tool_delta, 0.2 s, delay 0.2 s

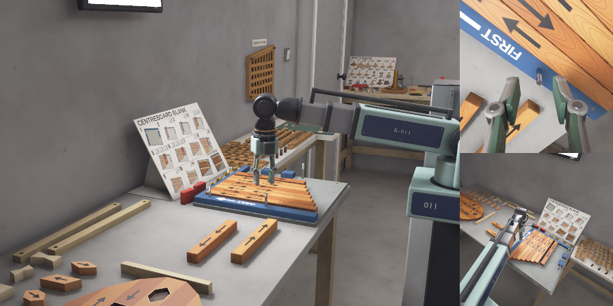R 104 466 1445, 0 100 1, 96 0 27, 36. Base. Camera 1440, 0 26 97, 100 0 0

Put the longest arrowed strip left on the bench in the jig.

R376442507501500552500 B500500500
